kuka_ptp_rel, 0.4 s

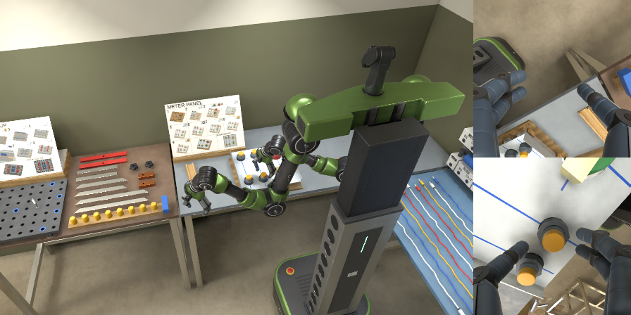R joints -62 20 92 -17 -76 -156, 372 256 109, 0 0 -100, -81 -59 0, 59, tips 0 -39 145, 12 38 147, -12 38 146. L joints 86 8 126 24 -100 153, 152 635 200, 0 0 -100, 67 74 0, 64, tips 0 41 145, 12 -40 146, -12 -40 146. Torso joints 658. Base. Camera -859 701 1423, 71 -18 -68, -25 -97 -2

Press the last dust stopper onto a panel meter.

R: PTP_REL {A1 4.32, A2 -0.58, A3 13.23, A4 2.53, A5 -5.57, A6 -5.90}
R: GRIP(59.8)
L: GRIP(64.0)
